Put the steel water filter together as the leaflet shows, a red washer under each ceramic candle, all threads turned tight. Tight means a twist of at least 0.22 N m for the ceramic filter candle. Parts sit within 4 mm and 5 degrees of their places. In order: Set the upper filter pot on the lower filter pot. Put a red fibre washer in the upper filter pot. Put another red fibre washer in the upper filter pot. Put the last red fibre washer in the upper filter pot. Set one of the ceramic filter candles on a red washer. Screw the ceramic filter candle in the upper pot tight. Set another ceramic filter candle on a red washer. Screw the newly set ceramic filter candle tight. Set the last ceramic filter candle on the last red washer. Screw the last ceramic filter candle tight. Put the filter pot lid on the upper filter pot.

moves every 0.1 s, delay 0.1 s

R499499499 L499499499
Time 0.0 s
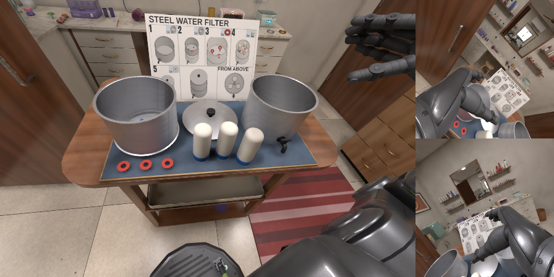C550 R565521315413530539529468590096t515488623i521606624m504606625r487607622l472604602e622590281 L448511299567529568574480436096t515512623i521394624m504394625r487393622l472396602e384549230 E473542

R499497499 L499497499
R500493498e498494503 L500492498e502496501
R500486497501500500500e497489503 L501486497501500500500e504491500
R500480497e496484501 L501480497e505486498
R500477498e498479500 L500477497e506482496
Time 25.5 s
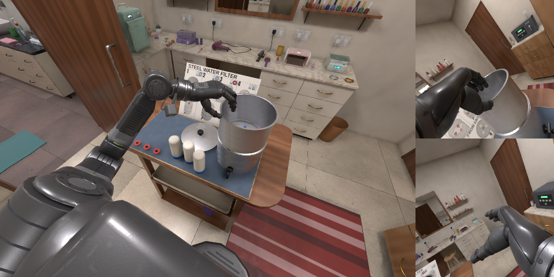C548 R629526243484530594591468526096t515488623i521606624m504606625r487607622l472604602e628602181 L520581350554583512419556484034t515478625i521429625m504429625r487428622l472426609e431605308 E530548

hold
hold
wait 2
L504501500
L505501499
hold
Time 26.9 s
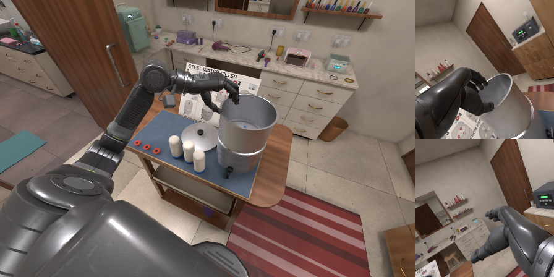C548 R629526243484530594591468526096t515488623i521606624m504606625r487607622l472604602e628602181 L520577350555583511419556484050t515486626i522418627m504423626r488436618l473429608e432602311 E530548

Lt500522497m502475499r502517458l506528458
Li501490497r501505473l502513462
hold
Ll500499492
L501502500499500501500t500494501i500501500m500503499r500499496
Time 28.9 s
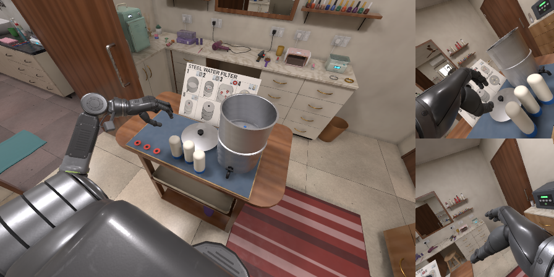C548 R630526243484529594591468526096t515488623i521606624m504606625r487607622l472604602e628602181 L461607363547586521424552461042t515481624i523425625m506425625r490460565l479461559e414612277 E530548

L458529513493496514500t500502500
L459529513492497516500
L460530513492498518500
L461531514492498518500
L462533513491498518500
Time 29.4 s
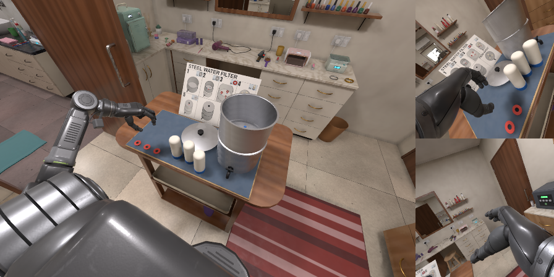C548 R630526243484529594591468526096t515488623i521606624m504606625r487607622l472604602e628602181 L438622369523597512416526453046t515484624i523423625m506423625r490460566l478461560e408604279 E530548

L464535512492498516500
L466536511493499514500
L471536510495499510500
L478533507497499506500
L488528503
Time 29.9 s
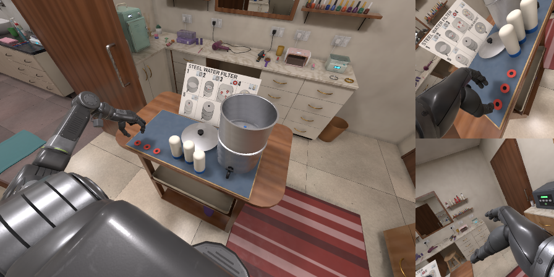C548 R630526243484529594591468526096t515488623i521606624m504606625r487607622l472604602e628602181 L420639374502600500414501449046t515484624i523423625m506423625r490460566l478461560e405596286 E530548

L497520500
L502511499
L503504499501500501500
hold
L503500498
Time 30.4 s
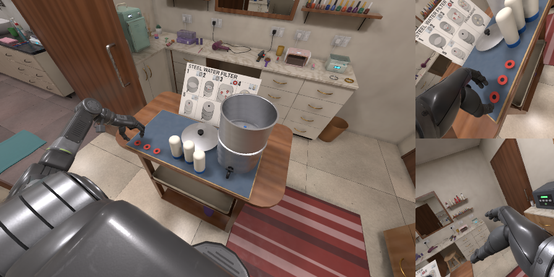C548 R630526243484529594591468526096t515488623i521606624m504606625r487607622l472604602e628602181 L417647375500600500414500449046t515484624i523423625m506423625r490460566l478461560e406597287 E530548

hold
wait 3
L501500498
hold
hold
hold
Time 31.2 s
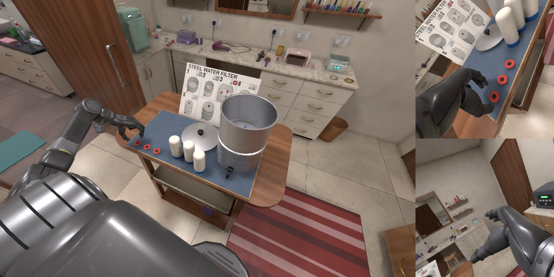C548 R630526243484529594591468526096t515488623i521606624m504606625r487607622l472604602e628602181 L417647375500600500414500449046t515484624i523423625m506423625r490460566l478461560e406597287 E530548

L502508498t500498500m500501500
L502516498t501491499i500503500m500504499r500500499l501500499
L502521497t500498500i500501500m500501500r500500499l501500500
L502519498t500492499i500504500m500504499r500500498l500500499
L502517498t499503500i500501500m500500501r500500501l500500501
L503514498r500500501
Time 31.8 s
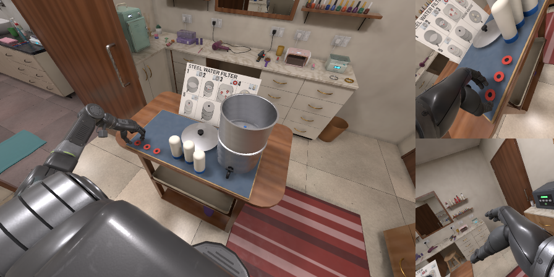C548 R630526243484529594591468526096t515488623i521606624m504606625r487607622l472604602e628602181 L416653375500600500414500449039t515479624i523425625m506425625r490460565l479461559e408600287 E530548

L503508498t500504501l500500501
hold
Li500499500
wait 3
Lt500496500i500502500m500503500
Lt500494500i500508500m500506500
